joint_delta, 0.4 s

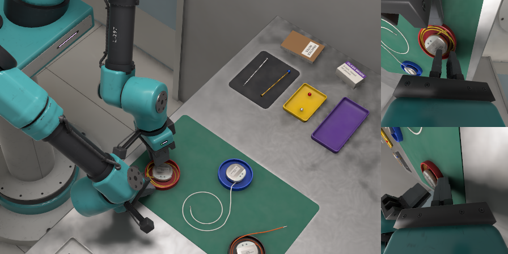R joints 2 51 93 47 39 -32, 640 -125 818, 13 73 -67, -11 -66 -74, 0. L joints -28 53 108 -56 27 -33, 622 -54 849, 22 -2 -97, -91 34 -21, 14. Camera 1120 -708 2121, -31 49 -81, 80 60 5

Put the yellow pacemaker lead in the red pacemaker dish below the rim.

R499501500500498500500 L491460507554523448500
